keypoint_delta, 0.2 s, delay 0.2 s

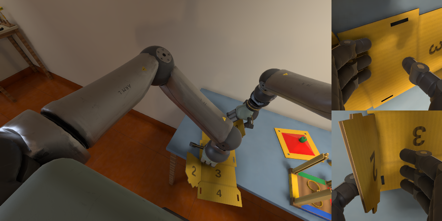R 343 629 426, -15 99 2, -97 -15 18, 37, tips 0 -29 145, 23 25 147, 0 25 146, -23 25 147. L 210 671 305, 19 90 39, 39 -43 82, 40, tips 0 30 145, 23 -28 147, 0 -28 147, -23 -28 147. Base. Camera 702, 0 77 64, 100 0 0

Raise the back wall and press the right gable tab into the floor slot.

R488505516515497498529508496t500500500i500492500m500492500r500492500 L499510496505495511495507488t500500500i500486502m500486502r500489502 B500500500
